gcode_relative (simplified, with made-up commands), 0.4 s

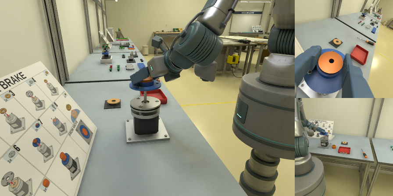R 542 220 206, 56 -66 -50, -74 -67 6, 55. Base. Camera 437 813 376, 18 -91 -38, -98 -19 0

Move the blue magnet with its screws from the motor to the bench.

G91 G1 X-9.8 Y74.4 Z-7.4 A0.0 B0.0 C3.2 S45.0
